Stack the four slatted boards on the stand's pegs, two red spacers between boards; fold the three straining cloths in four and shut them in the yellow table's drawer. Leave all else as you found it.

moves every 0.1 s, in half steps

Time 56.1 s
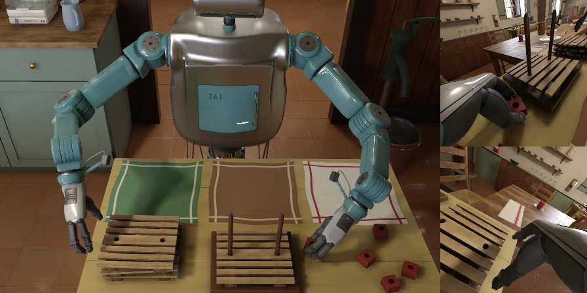C538 R419722441525597500495501400093t515492624i520597627m504601625e388690534 L561734445453586518536500593030t515476624i521431625m504431625e610695528

L497418501500498500500
L494408500502492501500
L490406498500486500500
L486406497500480500500
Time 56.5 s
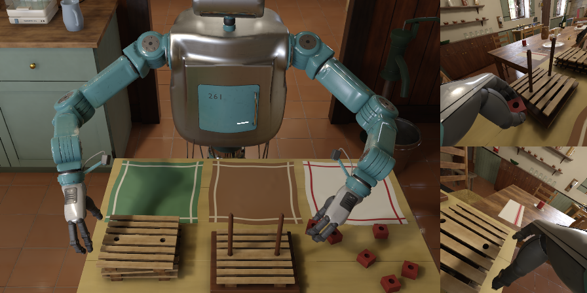C538 R419722441525597500495501400093t515492624i520597627m504601625e388690534 L559715445452587515530500595030t515475624i521431625m504431625e614687527

L482410497500476500500
L476420495500478500500
L473432493500480500500
L459442490502482501500
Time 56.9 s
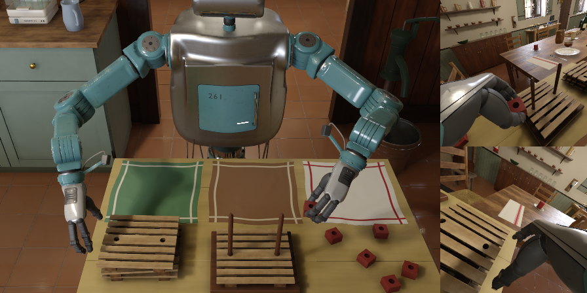C538 R419722441525597500495501400093t515492624i520597627m504601625e388690534 L555698444451587507514500599030t515475624i521431625m504431625e615680525

L445450486500484500500e474472470
L429456479500484500500
L417462476500486500500
L411472479500490500500
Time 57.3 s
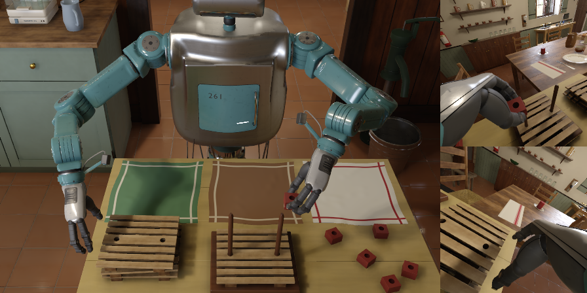C538 R419722441525597499495501400093t515492624i521597627m504601625e388690534 L540688439450587502502499600030t515475624i521431625m504431625e606675517

L412484483497494501500
L415494486497496501500
L416502489
L415510491500500500500
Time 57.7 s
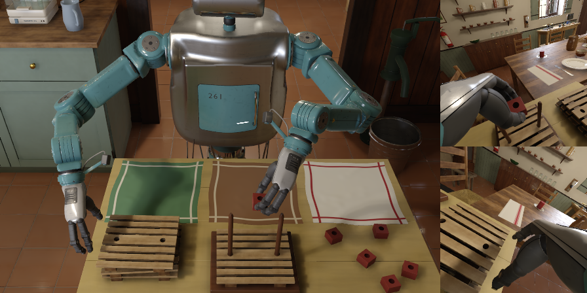C538 R419722441525597500495501400093t515492624i521597627m504601625e388690534 L521686436450586500499500600030t515475624i521431625m504431625e592673509

L421514493e444494479
L438514494e459494485
L460512497
L481508499
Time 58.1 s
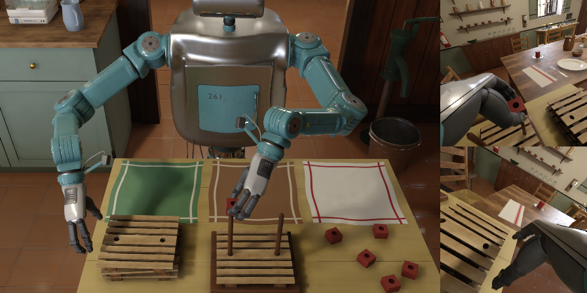C538 R419722441525597500495501400093t515492624i521597627m504601625e388690534 L508689435450586500499500600030t515475624i521431625m504431625e583673506

hold
hold
L500500500
hold
L500504500
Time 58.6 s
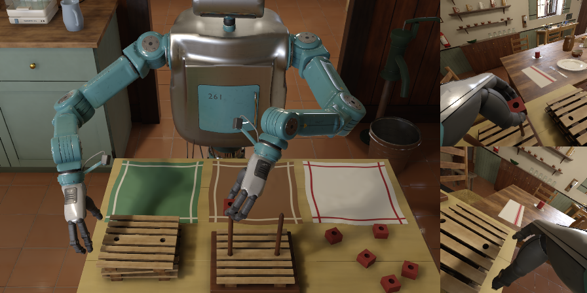C538 R419722441525597499495501400093t515492624i521597627m504601625e388690534 L506689435450586500499500600030t515475624i521431625m504431625e582673506

L500510500
L501512498
L500512500
L500512500
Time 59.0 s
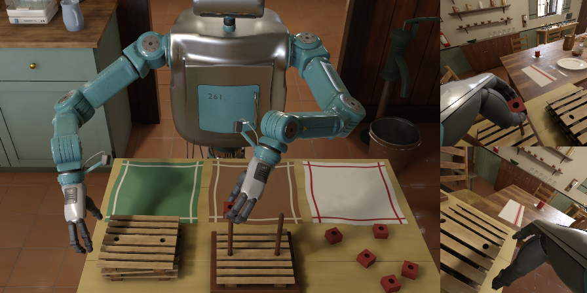C538 R419722441525597500495501400093t515492624i521597627m504601625e388690534 L506692435450586500499500600030t515475624i521431625m504431625e582674506

L500510500
L500510500
L500512500
L499512502
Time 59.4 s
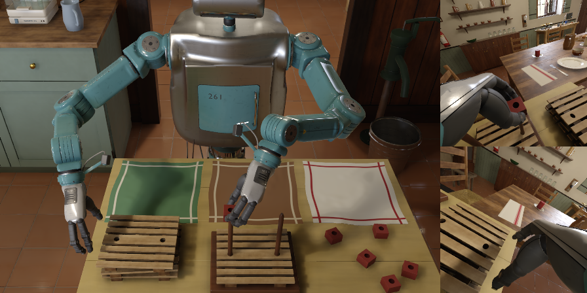C538 R419722441525597500495501400093t515492624i521597627m504601625e388690534 L506694435450586499499500600030t515475624i521431625m504430625e582675506

L499512502
L499512502
L499512502
L499512502
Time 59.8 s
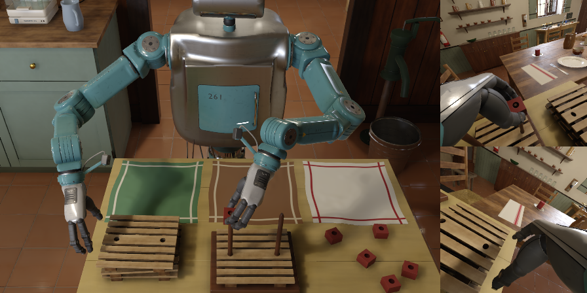C538 R419722441525597500495501400093t515492624i521597627m504601625e388690534 L506697435450586499499500600030t515475624i521431625m504430625e583677507

L499512502
L499512502
L499512502
L499512502
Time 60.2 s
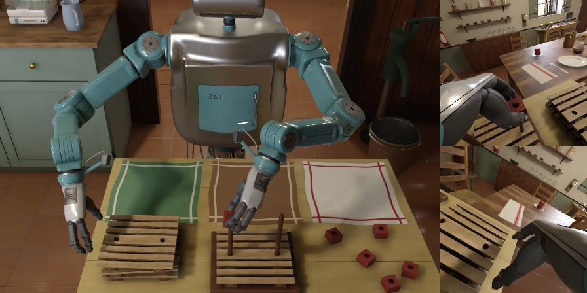C538 R419722441525597500495501400093t515492624i521597627m504601625e388690534 L506699435450586499499500600030t515475624i521431625m504430625e583678507

L500496500
hold
Li499507499m501505498
hold
